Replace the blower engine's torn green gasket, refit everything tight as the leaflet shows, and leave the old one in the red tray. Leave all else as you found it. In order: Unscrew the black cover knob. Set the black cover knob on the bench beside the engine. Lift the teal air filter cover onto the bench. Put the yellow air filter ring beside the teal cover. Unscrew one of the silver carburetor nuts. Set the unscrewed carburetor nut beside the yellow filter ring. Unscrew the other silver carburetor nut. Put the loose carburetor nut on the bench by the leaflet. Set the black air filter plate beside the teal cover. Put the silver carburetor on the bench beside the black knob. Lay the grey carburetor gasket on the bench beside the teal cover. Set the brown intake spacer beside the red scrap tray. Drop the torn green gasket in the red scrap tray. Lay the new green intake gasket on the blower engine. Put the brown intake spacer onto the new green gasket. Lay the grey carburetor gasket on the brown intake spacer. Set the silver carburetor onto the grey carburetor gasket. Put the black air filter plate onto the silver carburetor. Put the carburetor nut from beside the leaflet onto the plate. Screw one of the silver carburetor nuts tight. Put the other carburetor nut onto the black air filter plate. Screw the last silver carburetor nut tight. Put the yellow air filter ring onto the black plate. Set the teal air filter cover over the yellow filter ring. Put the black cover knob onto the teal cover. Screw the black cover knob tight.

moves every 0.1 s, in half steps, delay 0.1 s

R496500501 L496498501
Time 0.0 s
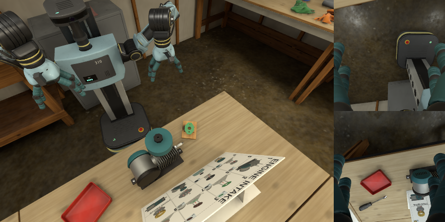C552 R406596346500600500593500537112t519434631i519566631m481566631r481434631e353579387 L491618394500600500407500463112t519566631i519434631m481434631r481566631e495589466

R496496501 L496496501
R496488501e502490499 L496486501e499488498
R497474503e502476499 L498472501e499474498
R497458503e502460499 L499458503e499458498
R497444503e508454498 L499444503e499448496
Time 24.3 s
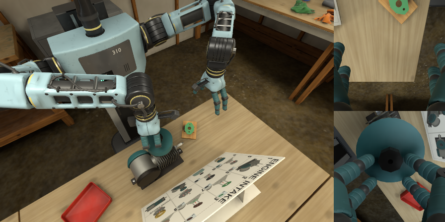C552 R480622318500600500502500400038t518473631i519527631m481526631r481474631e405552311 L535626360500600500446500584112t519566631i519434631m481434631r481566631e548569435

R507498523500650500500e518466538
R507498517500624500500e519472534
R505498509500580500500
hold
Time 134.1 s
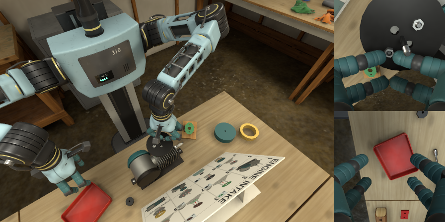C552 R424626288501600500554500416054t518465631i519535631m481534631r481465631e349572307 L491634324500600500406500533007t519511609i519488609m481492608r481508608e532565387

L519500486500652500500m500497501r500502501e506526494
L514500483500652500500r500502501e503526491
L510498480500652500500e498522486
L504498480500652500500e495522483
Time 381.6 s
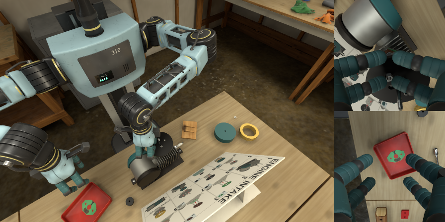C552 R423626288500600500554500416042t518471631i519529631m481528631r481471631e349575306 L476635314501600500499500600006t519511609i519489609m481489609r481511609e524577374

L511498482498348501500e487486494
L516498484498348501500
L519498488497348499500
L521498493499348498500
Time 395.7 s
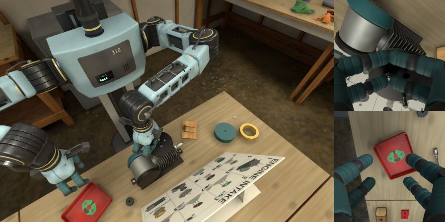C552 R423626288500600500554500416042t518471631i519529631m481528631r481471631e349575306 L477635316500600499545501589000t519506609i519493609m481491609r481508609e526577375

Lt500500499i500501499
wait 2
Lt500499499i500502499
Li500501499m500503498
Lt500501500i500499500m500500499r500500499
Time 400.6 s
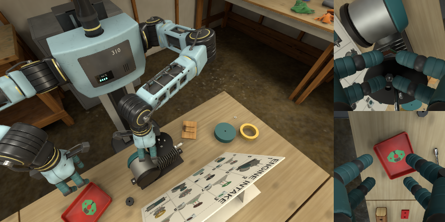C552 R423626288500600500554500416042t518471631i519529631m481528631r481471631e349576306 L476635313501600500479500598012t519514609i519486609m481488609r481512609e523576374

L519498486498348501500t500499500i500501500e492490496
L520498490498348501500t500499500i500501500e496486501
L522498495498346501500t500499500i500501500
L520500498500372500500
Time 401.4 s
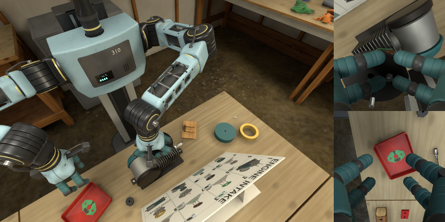C552 R423626288500600500554500416042t518471631i519529631m481528631r481471631e349575306 L481635309500600500400500493008t519512609i519488609m481488609r481512609e522573374

hold
Lt500495500i500505500m500505500r500495500
hold
L501498504500502500500t500495500i500505500m500505500r500495500
L499498504500510500500t500496500i500505500m500499500r500500499
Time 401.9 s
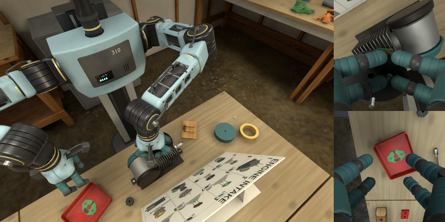C552 R423626288500600500554500416042t518471631i519529631m481528631r481471631e349575306 L481635309500600500400500492001t519508609i519491609m481491609r481509609e522573374

L493500504500550500500t500498498i500504497m500505497r500495497
L485502505500596500500t500498497i500504496m500505496r500495496e496510495
L480500509498630501500t500499499i500502498m500504499r500496499e496510493
L479500513499646503500e499510496
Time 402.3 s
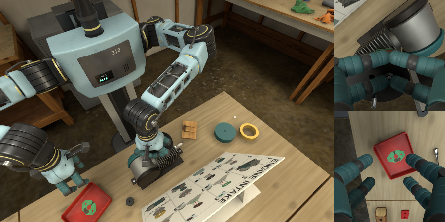C552 R423626288500600500554500416042t518471631i519529631m481528631r481471631e349575306 L480635310501600500401501514000t519506608i519494608m481492609r481508609e522574373

L483500518501652502500m500504498e504514499
L486502521500652500500m500504498e507514502
L489502525500654500500e509514503
L493502525500652500500e513514506
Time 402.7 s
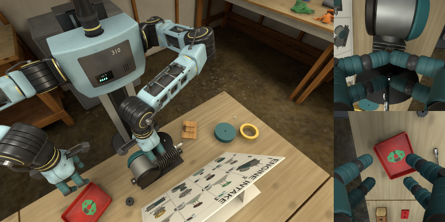C552 R423626288500600500554500416042t518471631i519529631m481528631r481471631e349575306 L477635312500600500444500583000t519506609i519494609m481491610r481508610e522575373

L498502528501654502500e515514508
L502502527501644502500e518514511
L504502520501606502500t500499499i500501499
hold
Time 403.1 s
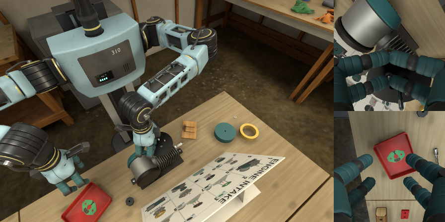C552 R423626288500600500554500416042t518471631i519529631m481528631r481471631e349575306 L476635315500600499525501597000t519506609i519494609m481491610r481508610e525577375

hold
hold
hold
hold
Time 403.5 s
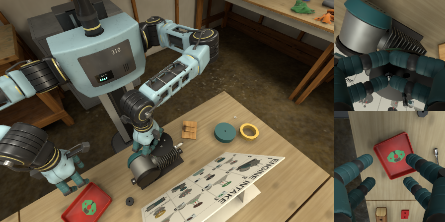C552 R423626288500600500554500416042t518471631i519529631m481528631r481471631e349575306 L477635316500600499549501587000t519506609i519493609m481491610r481508610e526578376

Lt500500499i500501499m500503498r500497498
L499502503500492500500t500502500i500498500m500501499r500500499
L496502495500452500500t500505500i500496500m500498499r500503499
L494502489500406500500t500504501i500496501m500497500r500504500
L496500482500368500500i500497500e484492490
L502498479500354500500i500498500e482488489
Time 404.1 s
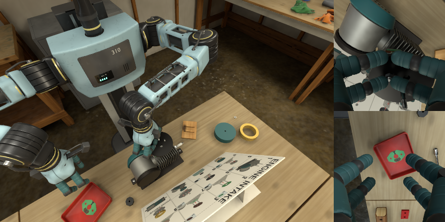C552 R423626288500600500554500416042t518471631i519529631m481528631r481471631e349575306 L476635316500600500529500596004t519510609i519490609m481490609r481510609e525578375

L506498479500348500500e485486492
L511498482498348501500e487486494
L516498484498348501500e493488498
L519500488498348501500e496490499
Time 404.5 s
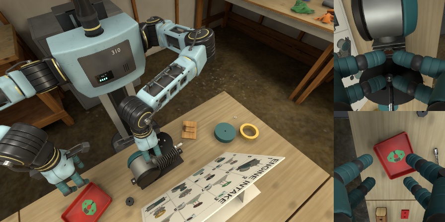C552 R423626288500600500554500416042t518471631i519529631m481528631r481471631e349575306 L477635312500600500448500586006t519511609i519488609m481489609r481512609e522576373

L521500493498348501500e501490504
L522500495500354500500e501490504
L516498499500394500500
hold
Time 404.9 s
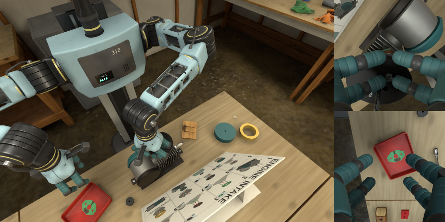C552 R423626288500600500554500416042t518471631i519529631m481528631r481471631e349575306 L480636310500600500402500517006t519511609i519488609m481489609r481512609e522574374

hold
hold
hold
hold
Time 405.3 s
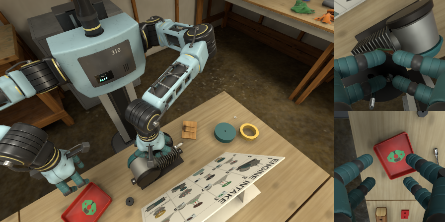C552 R423626288500600500554500416042t518471631i519529631m481528631r481471631e349575306 L481635309500600500400500492006t519511609i519488609m481489609r481512609e522573374

L501498504t500495500i500505500m500505500r500495500
L501498504500508500500
L493498504500548500500t500495500i500505500m500505500r500495500
L485500507500594500500t500498500m500501500r500499500
L480502510499632498500t500497497i500504496m500505496r500495496e496510495
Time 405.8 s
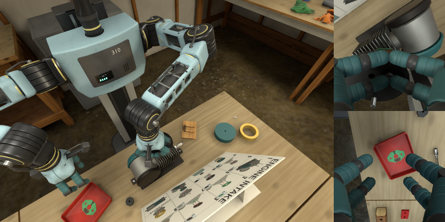C552 R423626288500600500554500416042t518471631i519529631m481528631r481471631e349575306 L480635310500600500400500505000t519506610i519493609m481492610r481508610e522573374

L479502513500648500500t500499498i500502498m500503497r500497497e499512496
L480502517500652500500m500503498r500497498e502510499
L484502522500654500500e507514502
L489502525500654500500e510512505
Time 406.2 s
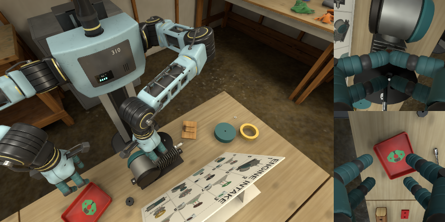C552 R423626288500600500554500416042t518471631i519529631m481528631r481471631e349575306 L477635311501600500435501576000t519506608i519493608m481491609r481509609e522575373

L493502525501654502500e513514506
L498500526501654502500e516512510
L502500527501644502500
L504500520500604500500
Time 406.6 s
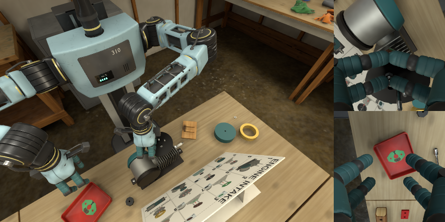C552 R423626288500600500554500416042t518471631i519529631m481528631r481471631e349575306 L476635315500600499515501599000t519506608i519493608m481491609r481508609e524577374

L504502511502558499500
hold
L499502504
hold
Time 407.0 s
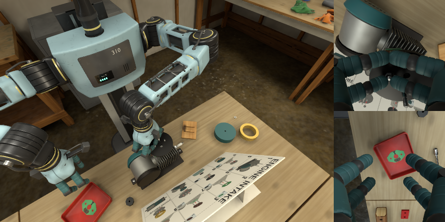C552 R423626288500600500554500416042t518471631i519529631m481528631r481471631e349575306 L477635316500600500549500587000t519506608i519493608m481491609r481509609e526578375

hold
Li500501499m500503498r500497498
L499502503500490500500t500502500i500498500m500501499r500499499
L497502497500454500500t500504501i500496501m500498500r500502500
L496500489498412501500t500505501i500496501r500503500
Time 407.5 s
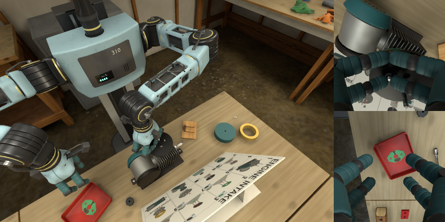C552 R423626288500600500554500416042t518471631i519529631m481528631r481471631e349575306 L477635316501600500547500588000t519507608i519492608m481491609r481509609e526578375

L497500484498378501500m500497500e487492492
L500500481498362501500t500502500e484488490
L505498482500358500500m500499500e484488490
L509498482500358500500e487490494
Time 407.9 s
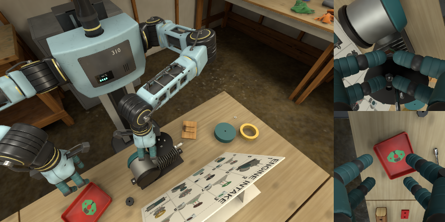C552 R423626288500600500554500416042t518471631i519529631m481528631r481471631e349576306 L476636313501600500483500599006t519511609i519489609m481488609r481512609e524577374

L514498483498360501500e493490498
L515498487498366501500e496490499
L512498492498404501500
L508498498498446501500
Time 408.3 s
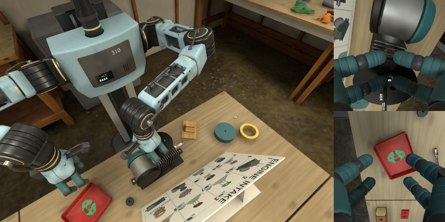C552 R423626288500600500554500416042t518471631i519529631m481528631r481471631e349575306 L478635310500600500419500559007t519512609i519489609m481488609r481512609e522575373

L503500501
hold
hold
hold
Lt500495500i500505500m500505500r500495500
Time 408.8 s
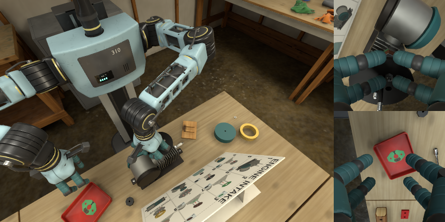C552 R423626288500600500554500416042t518471631i519529631m481528631r481471631e349575306 L478635310500600499411500546007t519512609i519489609m481488609r481512609e522575373

L501498504502502499500
Lt500495500i500505500m500505500r500495500
Lt500499498i500502498m500502498r500498498
L501502502500502500500t500499498i500503497m500504497r500496497
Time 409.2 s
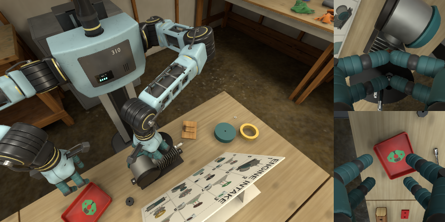C552 R423626288500600500554500416042t518471631i519529631m481528631r481471631e349575306 L478635310500600500411500546000t519507609i519493610m481492610r481508610e522575373

L501502502500506500500t500498499i500503498m500504498
L497500505498522501500r500496499
L495500506500540500500m500503499
L494500508500554500500m500503498r500496498
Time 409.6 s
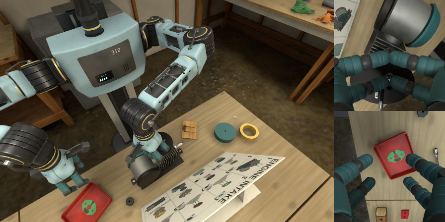C552 R423626288500600500554500416042t518471631i519529631m481528631r481471631e349575306 L478635310500600500415500552000t519506609i519494609m481492609r481508609e522575373

L492502509500562500500
L493502511500564500500t500499499
L495502510501562502500
L497502509501544502500
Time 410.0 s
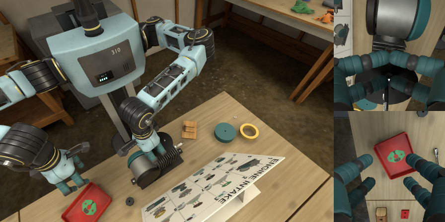C552 R423626288500600500554500416042t518471631i519529631m481528631r481471631e349575306 L477635311501600500436500577000t519506609i519494609m481491609r481508609e522576373

hold
L499502504498510501500i500502499
hold
hold
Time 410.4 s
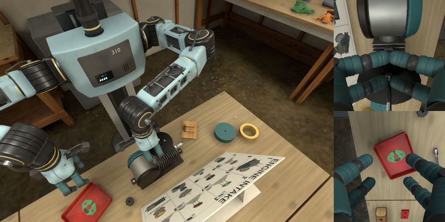C552 R423626288500600500554500416042t518471631i519529631m481528631r481471631e349575306 L477635312501600500449500586000t519506609i519494609m481491609r481508609e522577373

hold
Lt500500499i500501498r500497498
Lt500502500i500498499m500501499r500499499
L501502502501498502500t500505500i500495500m500499499r500502499e497496499
L501500502501496502500i500495501m500498500r500503500
L501500502m500497500r500503500
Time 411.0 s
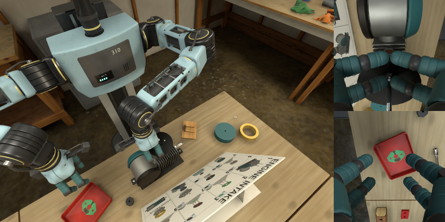C552 R423626288500600500554500416042t518471631i519529631m481528631r481471631e349575306 L477635312500600500448500586003t519510609i519491609m481491608r481509609e522577373

hold
hold
hold
Lt500505500i500495500m500496500r500505500
hold
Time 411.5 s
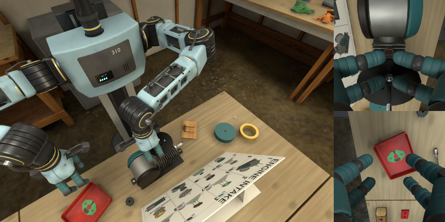C552 R423626288500600500554500416042t518471631i519529631m481528631r481471631e349575306 L477635312500600500447500585007t519512609i519488609m481488609r481512609e522576373

hold
Lt500501500
L501492502
L501480502
L501456504499500498500
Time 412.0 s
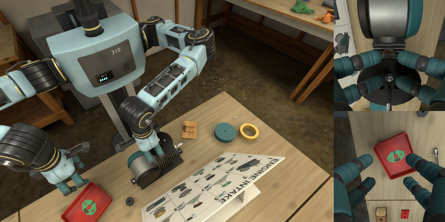C552 R423626288500600500554500416042t518471631i519529631m481528631r481471631e349575306 L477635312500600500447500585016t519516609i519484609m481484609r481516609e522576373

L501426504
L520418517500494500500
L553434540500484500500
L587464563500474500500e566482567
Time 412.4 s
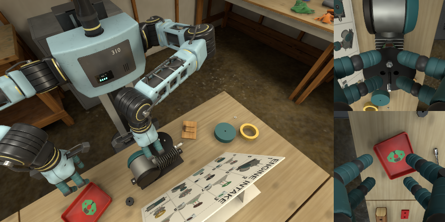C552 R423626288500600500554500416042t518471631i519529631m481528631r481471631e349575306 L477626312500600500447500585016t519516609i519484609m481484609r481516609e522572374

L610492576500466500500e580494586
L616514581500464500500e581506596
L614532581502464499500e575518598
L611546578502466499500e564522595
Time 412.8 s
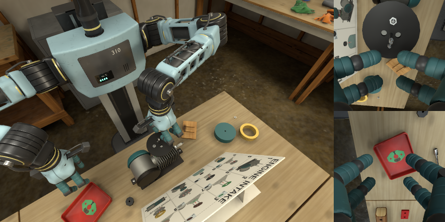C552 R423626288500600500554500416042t518471631i519529631m481528631r481471631e349575306 L493622322500600499434501575016t519516609i519484609m481484609r481516609e534570387

L610556576502466499500
L608560577502466499500
L608560577502466499500
L606560577502466499500
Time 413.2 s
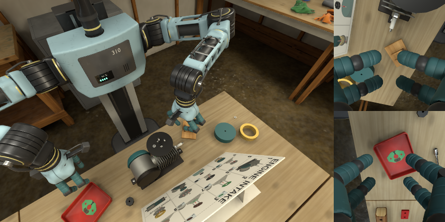C552 R423626288500600500554500416042t518471631i519529631m481528631r481471631e349576306 L511630334500600499421501561016t519516609i519484609m481484609r481516609e545574403

L606560575502466499500
L606560575502466499500e518528595
L608560575500466500500
L608560575500468500500
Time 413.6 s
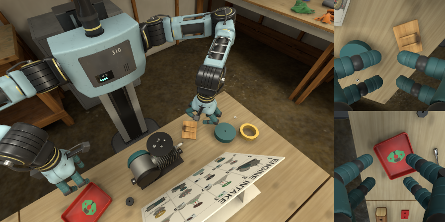C552 R423626288500600500554500416042t518471631i519529631m481528631r481471631e349576306 L529640346500600500410500544016t519516609i519484609m481484609r481516609e550581420

L606560575500468500500
L606560575501468497500
L606560575501466497500
L605558574501466497500
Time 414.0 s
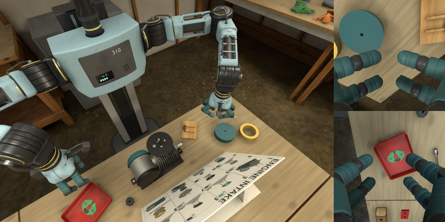C552 R423626288500600500554500416042t518471631i519529631m481528631r481471631e349576306 L547650358499600499404499527016t519516609i519484609m481484609r481516609e551586434

L607558573501466497500
L602556570499468498500
L595552566499470498500
L579542557499476498500e496506520
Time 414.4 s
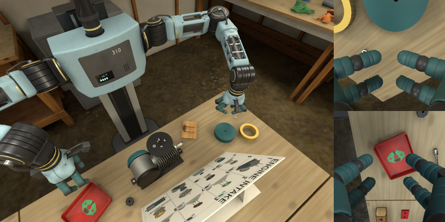C552 R423626288500600500554500416042t518471631i519529631m481528631r481471631e349576306 L564660369500600500400500508016t519516609i519484609m481484609r481516609e549589443

L558532543501482497500e499502509
L536520526499488498500e501498502
hold
L506502505
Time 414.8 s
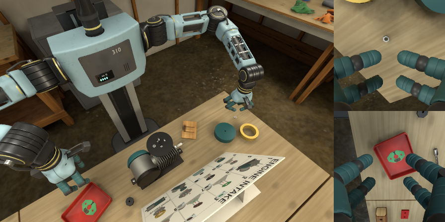C552 R424626288500600500554500416042t518471631i519529631m481528631r481471631e349575306 L575667377500600500400500496016t519516609i519484609m481484609r481516609e549590446

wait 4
L498498501
L497498499
hold
L496498499
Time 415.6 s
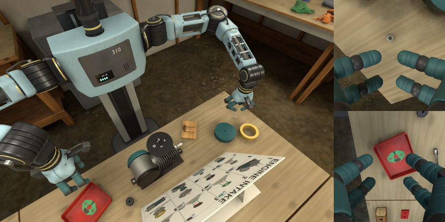C552 R423626288500600500554500416042t518471631i519529631m481528631r481471631e349575306 L576667377500600499400500495016t519516609i519484609m481484609r481516609e549590446

hold
hold
hold
L499508503
L499520503502502499500
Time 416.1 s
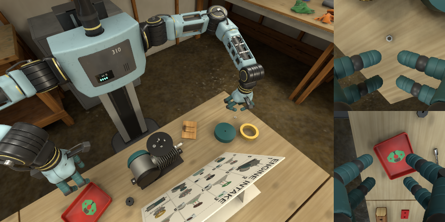C552 R423626288500600500554500416042t518471631i519529631m481528631r481471631e349575306 L576667377500600499400500495016t519516609i519484609m481484609r481516609e549590446

L499538503
L499552503
L498560501
L498556501
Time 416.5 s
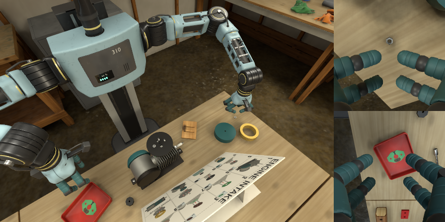C552 R423626288500600500554500416042t518471631i519529631m481528631r481471631e349575306 L576672377500600501400500496016t519516609i519484609m481484609r481516609e549591444

L498544501
L499532503
L499518503
hold
